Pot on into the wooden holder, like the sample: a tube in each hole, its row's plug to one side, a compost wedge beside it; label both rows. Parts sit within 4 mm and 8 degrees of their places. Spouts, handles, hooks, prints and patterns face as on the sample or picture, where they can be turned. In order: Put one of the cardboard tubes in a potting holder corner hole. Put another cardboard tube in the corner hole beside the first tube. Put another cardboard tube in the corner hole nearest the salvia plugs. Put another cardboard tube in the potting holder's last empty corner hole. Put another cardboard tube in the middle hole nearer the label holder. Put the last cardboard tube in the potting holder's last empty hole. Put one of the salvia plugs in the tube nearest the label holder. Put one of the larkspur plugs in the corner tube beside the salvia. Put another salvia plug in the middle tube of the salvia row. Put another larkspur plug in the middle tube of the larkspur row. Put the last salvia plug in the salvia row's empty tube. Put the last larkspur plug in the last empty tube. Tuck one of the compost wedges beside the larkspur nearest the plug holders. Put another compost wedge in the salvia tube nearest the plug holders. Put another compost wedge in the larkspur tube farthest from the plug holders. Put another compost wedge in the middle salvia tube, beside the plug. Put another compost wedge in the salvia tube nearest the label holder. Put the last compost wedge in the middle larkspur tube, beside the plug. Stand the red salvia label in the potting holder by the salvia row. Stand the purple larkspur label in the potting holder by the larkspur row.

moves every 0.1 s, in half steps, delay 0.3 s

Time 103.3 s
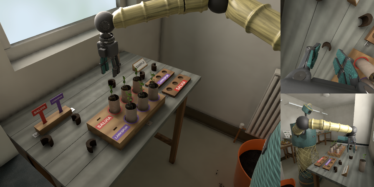C539 R464628449500600499589500455051e581550459

hold
R500498500500500500500
hold
R501500498
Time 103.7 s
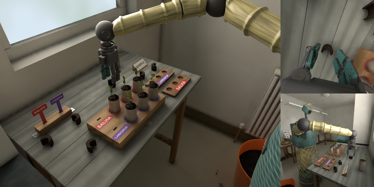C539 R463637450499600500582501443051e580554460

R501508498500502500500
R500518500
R499520502
R500514500
hold
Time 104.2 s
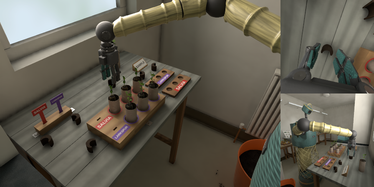C539 R463638449499600500582501442051e580554460

hold
R500500500500502500484
hold
hold
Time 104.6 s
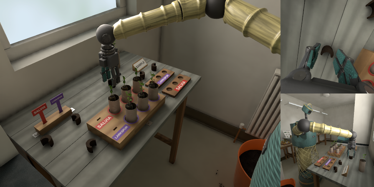C539 R463641450499600500582501442051e580555460

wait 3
R499488498
R501472498500502500500
R501446496500514500500
R505426495500528500500
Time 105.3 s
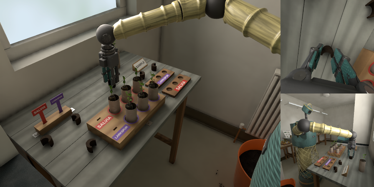C539 R463641450499600500581500441037e580555460

R508412492500534500500
R515412490501536498500
R521414485501538498500
R529416479500538500500
